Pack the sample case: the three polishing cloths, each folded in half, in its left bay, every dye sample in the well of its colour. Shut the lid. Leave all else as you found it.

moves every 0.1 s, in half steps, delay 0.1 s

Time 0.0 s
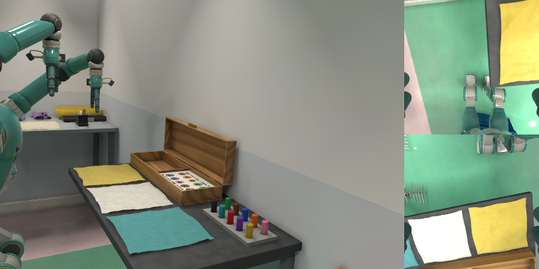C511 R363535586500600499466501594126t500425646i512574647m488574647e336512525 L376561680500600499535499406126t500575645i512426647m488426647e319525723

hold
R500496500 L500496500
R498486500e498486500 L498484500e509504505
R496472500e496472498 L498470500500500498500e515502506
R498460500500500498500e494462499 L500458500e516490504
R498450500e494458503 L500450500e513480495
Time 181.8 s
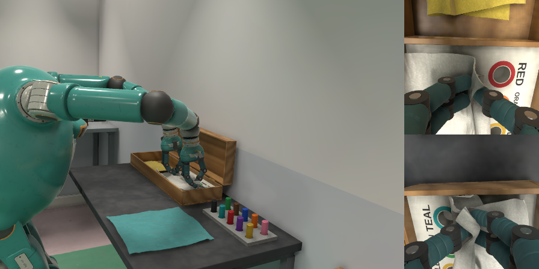C511 R496611572514599508414516452000t500492646i512507648m488505647e467534498 L475611612514599508586484548000t500509647i512493647m488491648e407533647

R487502493497500506500 L492502495498500504500
R486502495497500506500 L490502495498500504500
R488502495498500504500 L490502495498500504500
R490502495498500504500 L494502497498500504500
R494502496 L496502498498500504500
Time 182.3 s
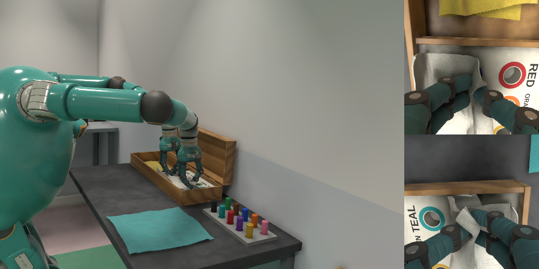C511 R493611571510599506413512452000t500492646i512507648m488505647e467534498 L473611611511599506587488548000t500509647i512493647m488491648e407534648

R496502498498500502500 L496502498
hold
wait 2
R500500500
R498500498500500502500 L500502500500500502500
R494500497498500504500 L498502500
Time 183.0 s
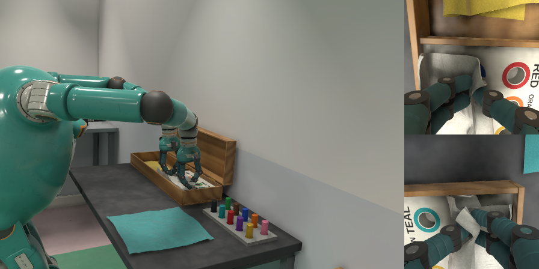C511 R492612570509599505413510452000t500492646i512507648m488505647e467534498 L473611611509599505587489548000t500509647i512493647m488491648e407534648

R492500495496500506500 L498502498500500502500
R490498495495500508500 L498500498498500502500
R490498495497500508500 L496500498
R490500495497500506500 L496502500500500502500
R492500495496500506500 L498502500500500504500
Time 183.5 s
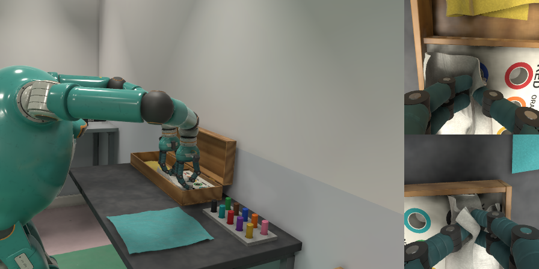C511 R489611569503600502412504452000t500492646i512507648m488505647e467534498 L472611610508600504587491549000t500509647i512493647m488491648e407534648

R494500496497500506500
R496500498498500504500 L498502498
hold
hold
hold
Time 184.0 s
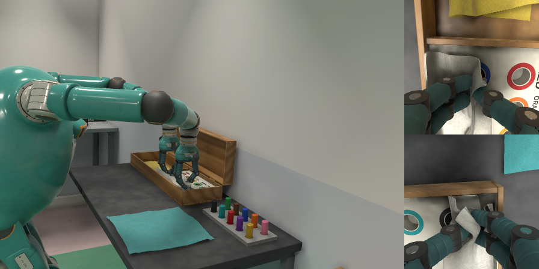C511 R488611568500600500412500452000t500492646i512507648m488505647e467534499 L472611610507600504587492549000t500509647i512493647m488491648e407535647

R500496500 L500496500
R500488500 L500490500
R500480500502500498500 L498480498
R500472498 L496472498
R500464498502500498500 L496466498
R500460500502500496500 L494462499
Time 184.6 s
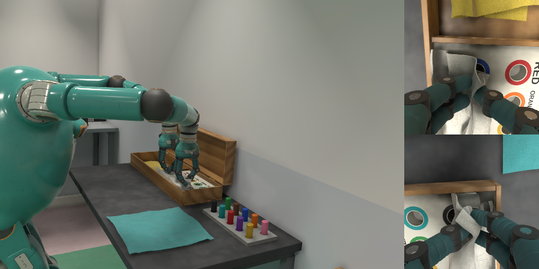C511 R488606568501600501412502452000t500492646i512507648m488505647e467531497 L471607610507600504587492549000t500509647i512493647m488491648e407531648

R500458500 L494458497
R498458498500500496500 L492458495
R500458498e495472492 L492458495e496468504
R500456498502500498500t500527484 L492458495
R496452496 L492456497
